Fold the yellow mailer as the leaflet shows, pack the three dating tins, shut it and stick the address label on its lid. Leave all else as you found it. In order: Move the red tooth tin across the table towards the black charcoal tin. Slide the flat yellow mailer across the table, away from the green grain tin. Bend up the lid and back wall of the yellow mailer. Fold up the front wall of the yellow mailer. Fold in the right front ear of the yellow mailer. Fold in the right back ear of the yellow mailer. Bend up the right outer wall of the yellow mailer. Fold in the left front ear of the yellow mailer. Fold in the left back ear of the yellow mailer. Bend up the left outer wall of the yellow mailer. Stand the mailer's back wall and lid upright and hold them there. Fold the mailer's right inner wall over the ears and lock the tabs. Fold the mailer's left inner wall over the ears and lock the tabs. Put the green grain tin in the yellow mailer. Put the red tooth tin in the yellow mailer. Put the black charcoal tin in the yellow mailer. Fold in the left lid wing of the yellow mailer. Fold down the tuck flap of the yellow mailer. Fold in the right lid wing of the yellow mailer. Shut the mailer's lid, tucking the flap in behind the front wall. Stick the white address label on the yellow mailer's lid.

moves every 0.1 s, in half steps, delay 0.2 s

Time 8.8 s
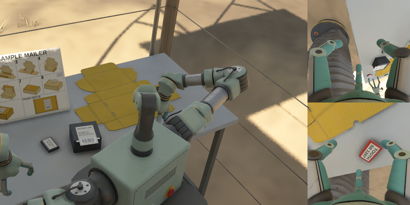C538 R537807603482598507591519463115t500434647i557533647m443533647e610724580 L412786482507595532416488553093t500557647i546473647m454474647e393746400

Li501499500m499499500
hold
hold
hold
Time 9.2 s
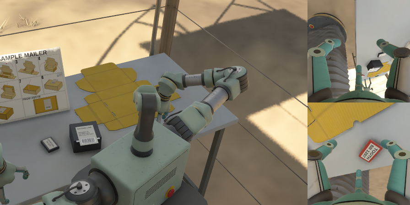C538 R536807603483598507591519463116t500434647i557533647m443533647e610725580 L410787478507594534410491543097t500557647i549472647m451472647e397747390

hold
R500496500 L501496497
R499496503 L501496497
hold
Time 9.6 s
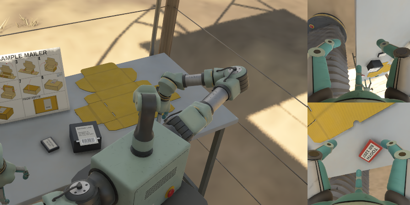C538 R537807603483598507591519463116t500434647i557533647m443533647e610725580 L410787478506594533410491543097t500556647i549472647m451472647e397747390

hold
hold
hold
R507528495t500503500i499499500m501499500 L501498497
R511558494t500511500i489494501m511494501
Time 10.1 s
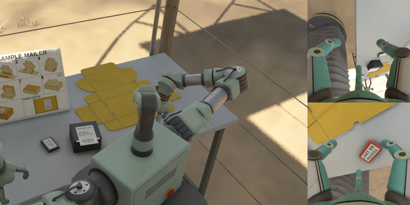C538 R536807603483598507591519463116t500434647i557533647m443533647e610725580 L410786478506594533410491543097t500556647i549472647m451472647e397747390

R511572494t500504500i498498500m502498500 L501498497
R509566495t500504500i494496500m506496500
R507542495t500512499i484490499m516490499
R507522495t500502500i495497500m505497500
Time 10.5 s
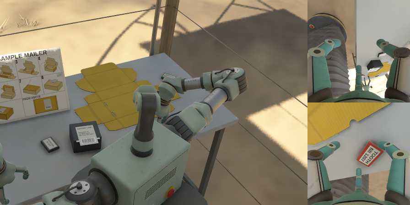C538 R537815603483598507591519463103t500441647i552530647m448530647e610727581 L410786478506594533410491543097t500556647i549472647m451472647e397747390

R507508495t500506500i492496500m508496500
R507502495t500505500i501502500m499501500
R507500495t500507500
Rt500509500
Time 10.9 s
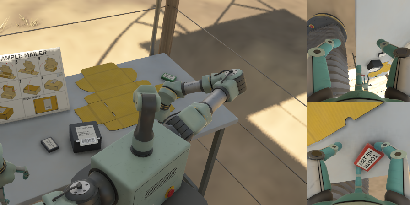C538 R538819602483598507591519463086t500448647i544524647m456524647e609729582 L410786477506594533410491543097t500556647i549472647m451472647e397747390

Rt500512500
Rt500512500
Rt500503499i494497499m507497499
R501490497500498500500t500507497i482490497m518491497
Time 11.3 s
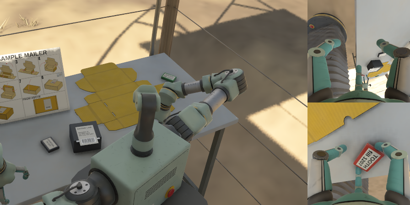C538 R539819602483598507591519463079t500461647i545526647m455525647e609729581 L410786477506594533410491543097t500556647i549472647m451472647e397747390

R498452494500490500500t500516494i470483492m530484492
R490412489502480499500t500521492i464481488m536482488
R460398466501472497500e500494500
R429412439499470498500t500505498m535490489
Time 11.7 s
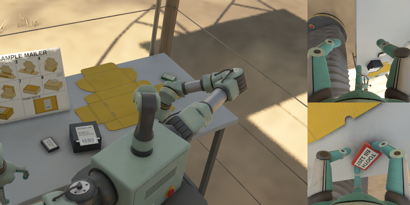C538 R539817602482598507592519465062t500475643i543517646m458516646e609728581 L410786478506594533410491543097t500556647i549472647m451472647e397747390

R407436421499472498500i465492490
R402452419499476498500
R402454419500478500500i465493490e398692565
R399448416500476500500e363676569
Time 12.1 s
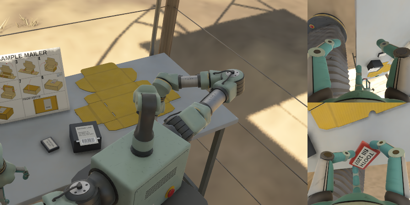C538 R528804593483598504596518480055t500482640i542512645m458512645e608731583 L410786477506594533410491543097t500556647i549472647m451472647e397747390

R392442409500474500500e326626572
R387442405499470498500e302582570
R383450400499470498500e292542561
R382462398499468498500e293512546
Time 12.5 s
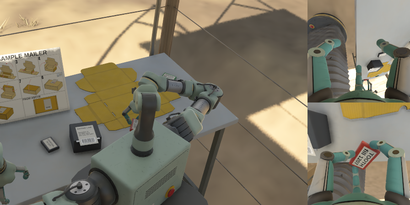C538 R512797581482598502598518492055t500482640i542512645m458512645e592758593 L411786478506594533410491543097t500556647i549472647m451472647e397747390

R384472398500470500500m535493490e300490530
R384480398500470500500e306482516
R384484398500470500500e308480500
R383486396500470500500m535494489e317474488
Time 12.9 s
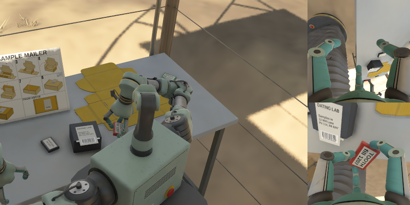C538 R494791566483598499598517508055t500482640i542512645m458512645e560763601 L410787477506594533410491543097t500556647i549472647m451472647e397747390

R381488396500470500500
R382490398500470500500
R379498402499468503500
R378510406499468503500
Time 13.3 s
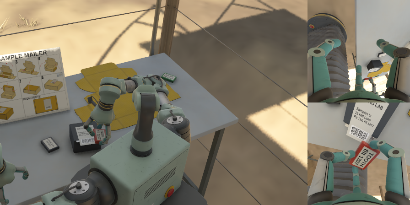C538 R475790550484599496596517524055t500482640i542512645m458512645e531759601 L410786477506594533410491543097t500556647i549472647m451472647e397747390

R379528412499468503500
R381546420499468503500e392530433
R384564427499470504500e410544433
R387578435499470504500e421554431
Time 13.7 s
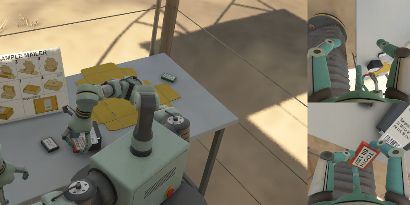C538 R456792536484599493590517539055t500482640i542512645m458512645e508757593 L410787477507594533410491543097t500556647i549472647m451472647e398747390

R410570452499476504500
R444548469
hold
hold
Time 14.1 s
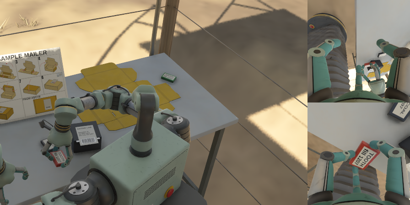C538 R439803526485598490583518553055t500482640i542512645m458512645e495764582 L410787477507594533410491543097t500556647i549472647m451472647e397747390

Rm536494489
hold
Ri465494490
hold
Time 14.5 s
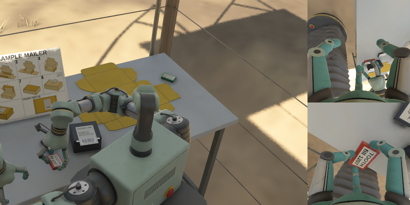C538 R437805525484598490582519554055t500482640i542512645m458512645e493766580 L410787477507594534410491543097t500556647i549472647m451472647e397747390

hold
R503496503
hold
Rm536495489
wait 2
R504526501e504506501
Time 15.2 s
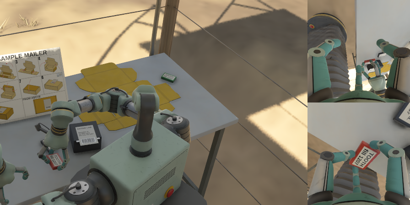C538 R437805526484598490582519554055t500482640i542512645m458512645e493766580 L410787477507594534410491543097t500556647i549472647m451472647e397747390

R504552501e511518502
R504570501
R504570501
R504558499
R502544499i474491493m527492492
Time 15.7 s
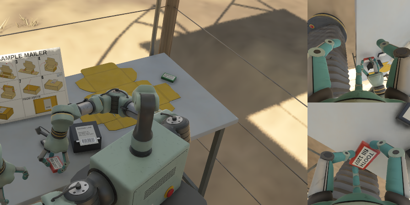C538 R437810526484598490582519554055t500482640i542512645m458512645e494768581 L410787477507594534410491543097t500556647i549472647m451472647e397747390

R502528499t500501500i490498499m510498499
Rt500499500i500501500m499501500
Rt500498500i501502500m498502500
Rt500497500i502502500m498502500
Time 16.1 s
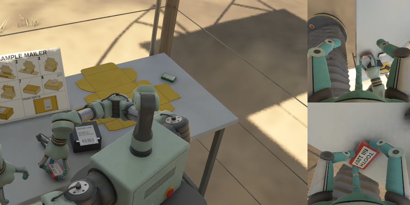C538 R437819526484598490582519554055t500481640i543511645m458511645e496773580 L410787477507594534410491543097t500556647i549472647m451472647e397747390

Rt500496500i503502500m497502500
Rt500478505i509510501m492509501
Rt500475506i505513501m495512501
Rt500478505i500510501m500510501
